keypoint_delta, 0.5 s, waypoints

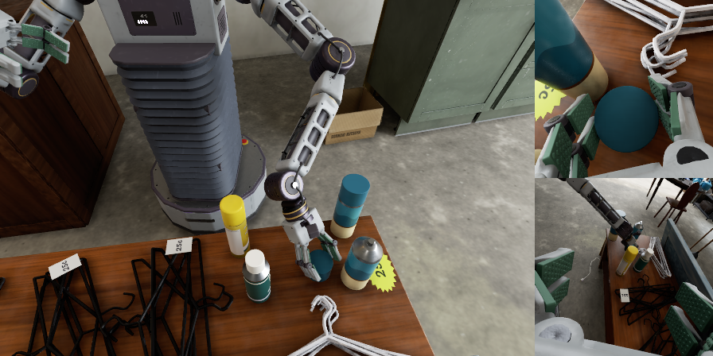R -446 239 540, 82 54 -20, -18 -8 -98, 112. L 125 678 324, 43 75 -50, -76 -1 -65, 68. Camera 730, -2 73 68, 100 2 0

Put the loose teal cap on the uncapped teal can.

R500500500500499501500500501 L518324510500499501496499493
